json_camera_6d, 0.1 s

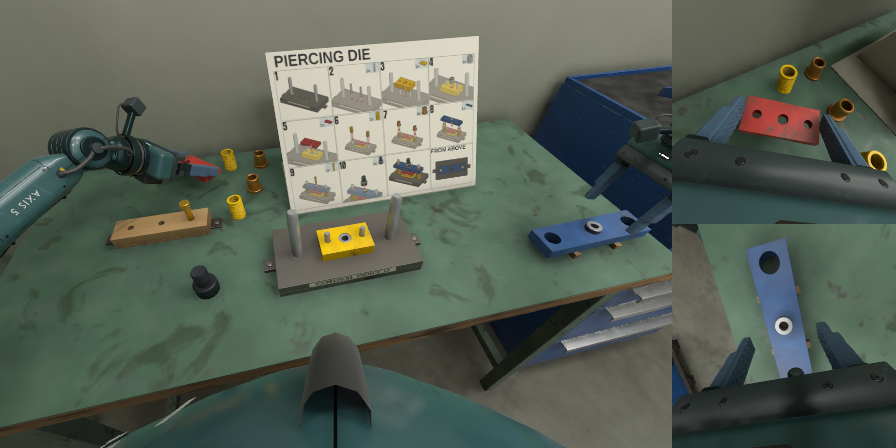R 486 -26 535, -24 71 67, -23 -71 67, 78. L -300 -129 654, 41 -8 91, 85 39 -35, 92. Base. Head 0 47. Camera 1306, 0 -68 -73
{"right": {"position": [0.486, -0.026, 0.535], "rotation": [-0.943, -0.001, -0.333, -0.235, -0.708, 0.666], "gripper": 0.078}, "left": {"position": [-0.300, -0.129, 0.654], "rotation": [0.322, -0.919, -0.227, 0.852, 0.386, -0.353], "gripper": 0.092}, "base": [0.000, 0.000, 0.000], "head": [-0.001, 0.821]}

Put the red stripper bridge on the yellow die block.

{"right": {"position": [0.486, -0.026, 0.535], "rotation": [-0.943, -0.001, -0.333, -0.235, -0.708, 0.666], "gripper": 0.078}, "left": {"position": [-0.251, -0.128, 0.622], "rotation": [0.268, -0.940, -0.211, 0.895, 0.325, -0.307], "gripper": 0.082}, "base": [0.000, 0.000, 0.000], "head": [-0.001, 0.820]}
